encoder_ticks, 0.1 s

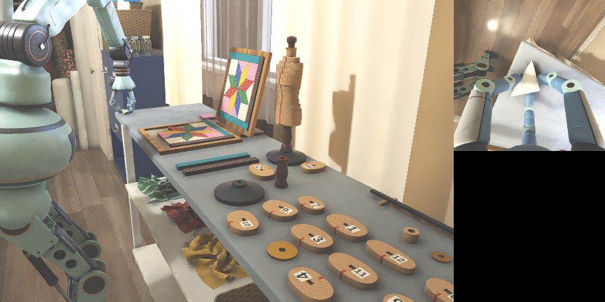R joints -50 48 92 -10 36 61, 326 426 18, 0 -1 -100, 100 -4 0, 33, tips 0 -25 147, 20 12 146, -21 12 146. Torso joints 286. Base. Camera 22 -1235 394, 41 85 -33, 90 -43 -1
1474,2597,3092,1933,2461,2740,33,0,-25,147,20,12,146,-21,12,146,286,0,0,2048

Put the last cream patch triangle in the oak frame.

1474,2596,3092,1933,2461,2740,17,0,-22,146,16,10,145,-18,10,145,286,0,0,2048
